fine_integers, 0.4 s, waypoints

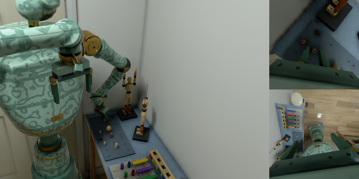R 348 -18 645, 0 1 -100, 0 -100 -1, 110. L -101 440 58, -5 38 -92, 99 14 1, 30. Base. Camera 965 -336 1080, -61 60 -51, 67 74 7
34776,-1807,64536,-31362,-8,7,11000,-10052,43978,5787,-18498,-21367,-3793,3004,0,0,0

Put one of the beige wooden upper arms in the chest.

34773,-1813,64536,-31363,-7,7,11000,-9933,43940,2623,-18498,-21364,-3787,3004,0,19,-5
